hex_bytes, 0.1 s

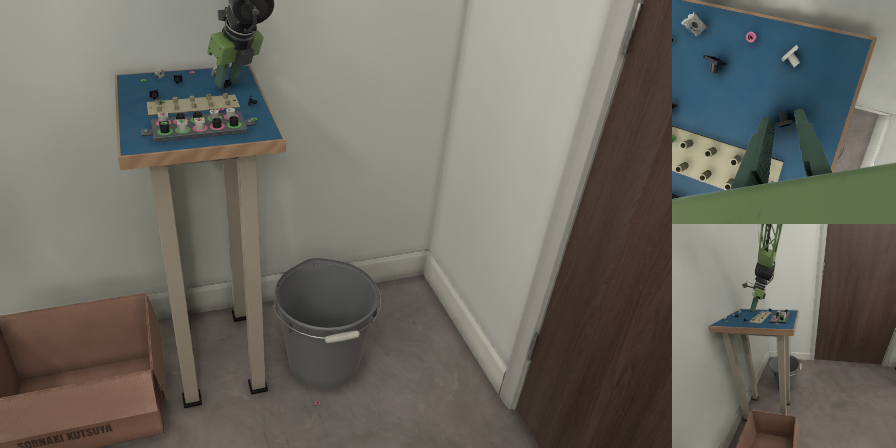R -231 593 1372, -29 91 28, 70 0 71, 28. Camera 1401, 2 58 81, 100 -4 0

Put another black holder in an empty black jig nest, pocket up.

7FF803808800800800BB0
